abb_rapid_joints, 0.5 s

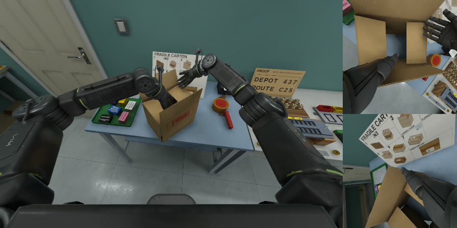R joints 71 17 -62 47 101 -61 79, 684 -17 1133, -11 97 -19, 56 -10 -82, 25, tips 47 87 62, 22 121 81, 3 129 85, -15 122 82, -33 103 71. L joints 74 33 -78 104 84 -60 143, 497 -45 1136, -7 -94 -33, -30 -29 91, 25, tips 47 -87 62, 22 -120 81, 4 -129 85, -15 -122 82, -33 -104 71. Torso joints 866. Base. Head 0 52. Camera 131 0 1529, 61 0 -79, 0 -100 0
T_ROB_R: MoveAbsJ [71.0,17.4,-61.7,46.8,101.3,-61.0,78.5], vmax, fine, tool0;
T_ROB_R: g_MoveTo 24.9;
T_ROB_R: Set_thumb [46.7,87.4,62.3];
T_ROB_R: Set_index [22.4,120.6,81.2];
T_ROB_R: Set_middle [3.5,129.2,85.2];
T_ROB_R: Set_ring [-15.0,121.9,81.8];
T_ROB_R: Set_little [-33.5,103.2,71.3];
T_ROB_L: MoveAbsJ [73.8,33.3,-78.0,104.1,83.7,-60.4,143.1], vmax, fine, tool0;
T_ROB_L: g_MoveTo 24.9;
T_ROB_L: Set_thumb [46.9,-87.1,62.2];
T_ROB_L: Set_index [22.4,-120.3,81.4];
T_ROB_L: Set_middle [3.5,-128.8,85.3];
T_ROB_L: Set_ring [-14.6,-121.7,81.6];
T_ROB_L: Set_little [-33.1,-104.2,70.6];
Set_torso [866.3];
Set_base [0.0,0.0,0.0];
Set_head [-0.1,52.1];

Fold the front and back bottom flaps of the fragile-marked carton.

T_ROB_R: MoveAbsJ [72.7,10.9,-61.3,39.0,100.9,-61.4,75.8], vmax, fine, tool0;
T_ROB_R: g_MoveTo 24.8;
T_ROB_R: Set_thumb [46.8,87.2,62.4];
T_ROB_R: Set_index [23.2,121.1,80.7];
T_ROB_R: Set_middle [3.5,129.4,84.6];
T_ROB_R: Set_ring [-15.1,121.9,81.8];
T_ROB_R: Set_little [-33.5,103.1,71.4];
T_ROB_L: MoveAbsJ [74.2,26.9,-78.8,102.3,81.4,-60.9,146.1], vmax, fine, tool0;
T_ROB_L: g_MoveTo 25.0;
T_ROB_L: Set_thumb [47.1,-86.8,62.2];
T_ROB_L: Set_index [22.5,-120.3,81.4];
T_ROB_L: Set_middle [3.2,-128.5,85.6];
T_ROB_L: Set_ring [-14.5,-121.3,81.9];
T_ROB_L: Set_little [-33.7,-102.6,71.8];
Set_head [0.1,52.1];
